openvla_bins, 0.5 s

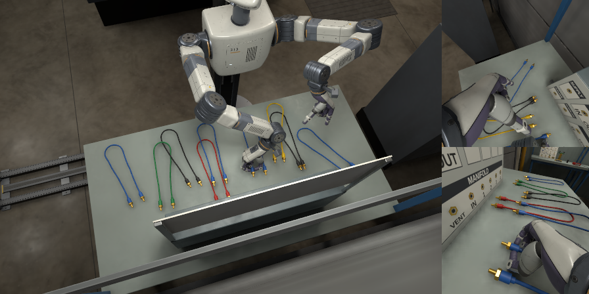R 139 111 1428, 4 77 64, -99 12 -8, 7, tips 18 28 106, 18 56 108, 7 44 74, -10 40 67, -22 39 60. L 380 -99 1247, -28 79 54, -89 0 -46, 72, tips 15 12 123, 16 -106 124, 6 -44 74, -10 -40 66, -21 -39 60. Base. Camera 1350, 2 -39 -92

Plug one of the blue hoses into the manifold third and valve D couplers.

128 128 128 128 128 128 0 130 148 118 132 113 116 128 128 125 128 128 124 129 128 125 128 128 128 128 128 128 190 128 128 128 128 128 128 128 128 128 128 128 128 128 128 128 128 128 128
